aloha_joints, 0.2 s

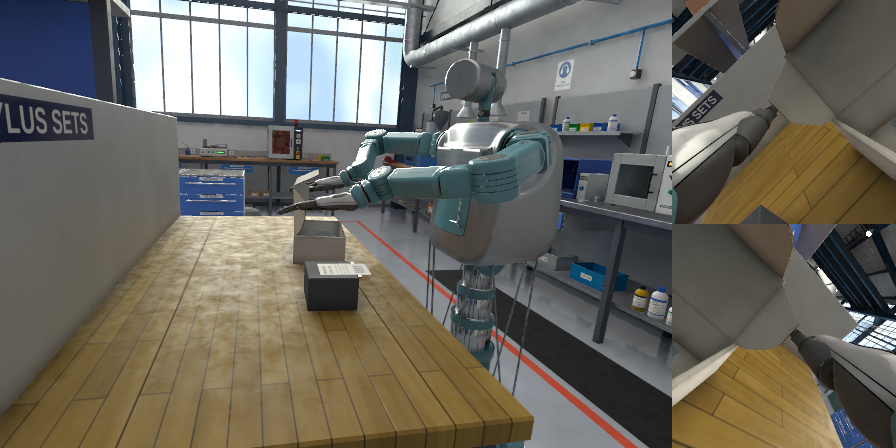R joints 99 57 -115 124 16 -69 101, 532 -257 118, 37 -5 -93, 92 -15 38, 25, tips 48 106 75, 27 140 102, 4 153 102. L joints 82 45 -91 106 21 -55 76, 598 160 118, 37 -7 -93, -92 14 -38, 27, tips 47 -106 75, 27 -143 97, 4 -153 102. Torso joints 357. Base. Camera 767 1152 365, -21 -95 -21, -98 21 5
[1.424, 0.783, -1.587, 1.852, 0.362, -0.953, 1.335, 0.28, 0.047, -0.106, 0.075, 0.027, -0.143, 0.097, 0.004, -0.153, 0.102, 1.731, 0.991, -2.013, 2.161, 0.279, -1.209, 1.769, 0.26, 0.048, 0.106, 0.075, 0.027, 0.140, 0.102, 0.004, 0.153, 0.102, 0.357, 0.000, 0.000, 0.000]

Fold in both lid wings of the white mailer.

[1.420, 0.771, -1.597, 1.926, 0.342, -0.992, 1.340, 0.30, 0.056, -0.104, 0.074, 0.026, -0.143, 0.097, 0.005, -0.154, 0.102, 1.714, 0.946, -2.006, 2.205, 0.268, -1.254, 1.768, 0.29, 0.056, 0.104, 0.074, 0.026, 0.142, 0.099, 0.004, 0.153, 0.101, 0.357, 0.000, 0.000, 0.000]
